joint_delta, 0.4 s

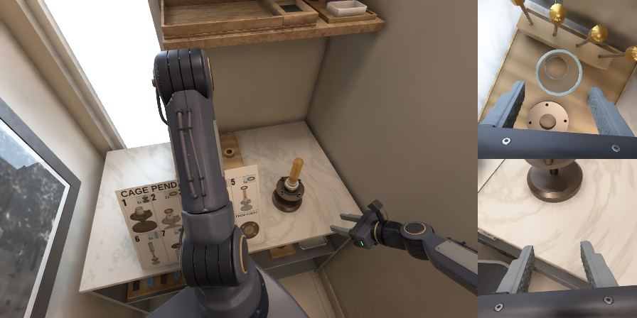R joints 1 69 26 89 3 26 -90, 471 122 838, -8 70 -71, 99 12 0, 50. L joints 51 26 -14 77 -13 45 -150, 289 717 956, 2 29 -96, 100 -7 0, 70. Torso joints 531. Base. Head 54 50. Camera 19 65 1541, 38 52 -77, 81 -59 0

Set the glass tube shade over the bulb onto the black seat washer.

R500500500500500501500500 L511514504479505502491500 B500500500 E499500
